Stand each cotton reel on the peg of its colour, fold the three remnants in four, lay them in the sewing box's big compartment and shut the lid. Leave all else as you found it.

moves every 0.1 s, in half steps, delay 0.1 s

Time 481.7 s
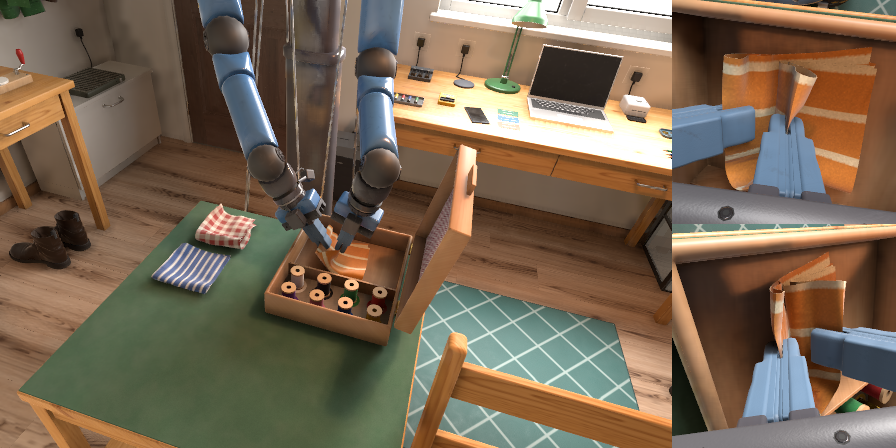C538 R507669436559580486578440484004e447581502 L515668434476597510591526468002e533591501

hold
hold
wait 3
R499500496
R492490499
R484484502
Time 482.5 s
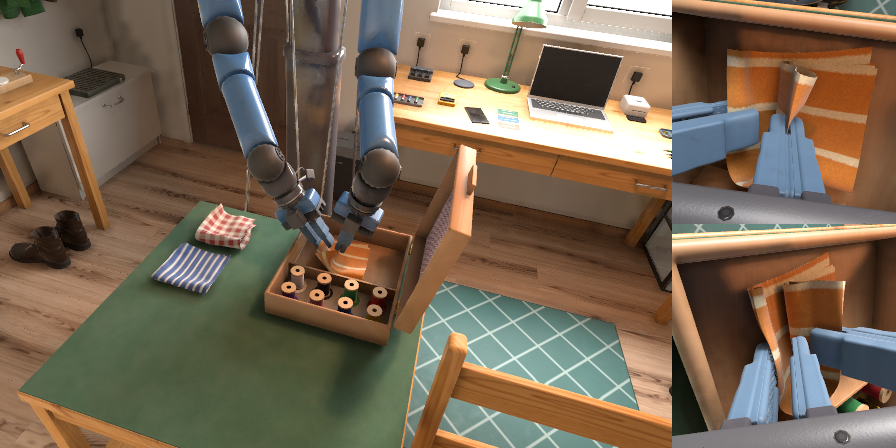C538 R507668436559580486578440484016e446581503 L515668434476597510591526468002e533591501

R480476501
R478474501
R478474501
R480476501
R480476501
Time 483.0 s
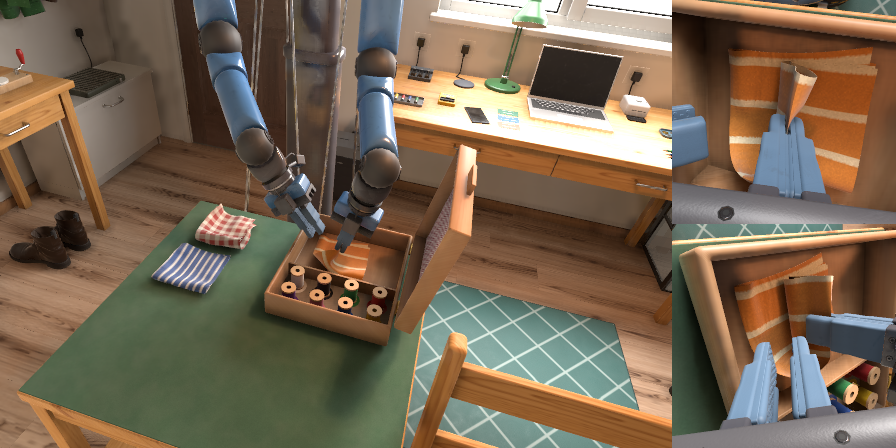C538 R500660438559580486578440484016e441586512 L515667434476597510591526468002e533591501

R484480500
R488488498
R494496497
hold
hold
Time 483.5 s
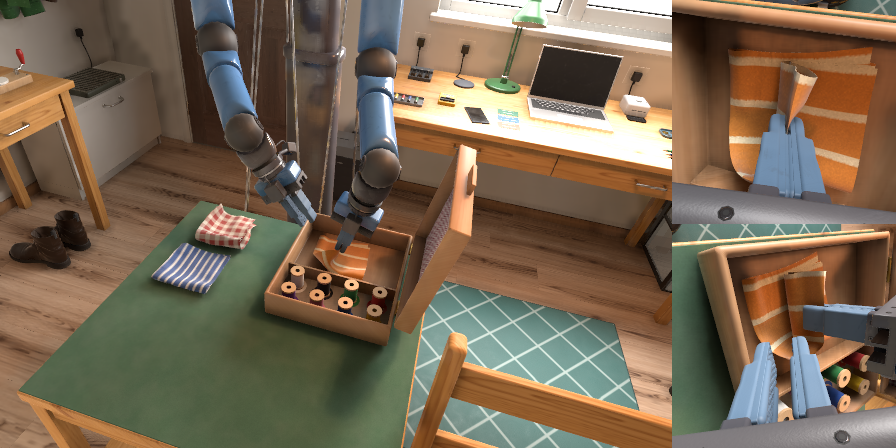C538 R496654439559580486578440484016e438587516 L515667434476597510591526468002e533591501

hold
hold
hold
R503506494
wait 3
R489502493499494504524
R475496491497488510500
R465492488494484515500
